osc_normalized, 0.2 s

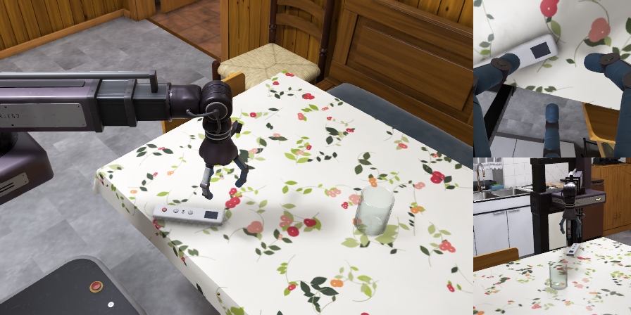R 455 -365 923, 0 0 -100, -22 -98 0, 78, tips 0 -47 147, 41 23 147, -40 23 147. Camera -97 -1016 1773, 51 54 -67, 73 -68 0

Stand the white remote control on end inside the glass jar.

[-0.031, 0.033, 0.000, -0.001, -0.001, -0.106, -0.10, 0.000, 0.000, 0.000, 0.000, 0.000, 0.000, 0.000, 0.000, 0.000]
